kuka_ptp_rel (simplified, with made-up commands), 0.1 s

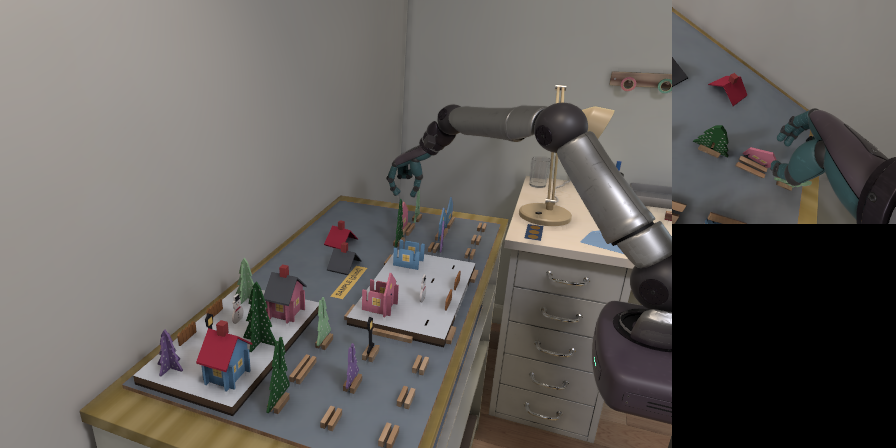R joints 27 45 -18 54 40 55 -49, 657 -332 125, 0 1 -100, 100 -5 0, 31, tips 15 24 124, 24 70 125, 7 70 125, -10 40 66, -21 39 60. Torso joints 541. Base. Camera 282 1044 631, 36 -85 -39, -92 -39 0

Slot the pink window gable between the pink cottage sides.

PTP_REL {A1 -0.17, A2 -0.10, A3 -0.11, A4 0.14, A5 -0.06, A6 -0.20, A7 -0.23}
GRIP(31.6)
